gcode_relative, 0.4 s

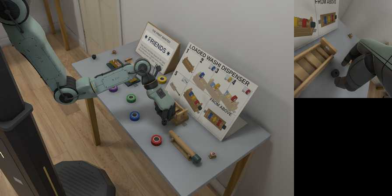R 343 -454 66, 1 1 -100, -27 -96 -1, 22, tips 20 28 149, 20 86 150, 8 52 90, -13 49 80. Base. Camera -468 -767 996, 65 32 -69, 45 -89 1

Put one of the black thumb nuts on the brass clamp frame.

G91 G1 X-1.8 Y-3.2 Z-9.5 A0.1 B-0.1 C-0.6 S22.4
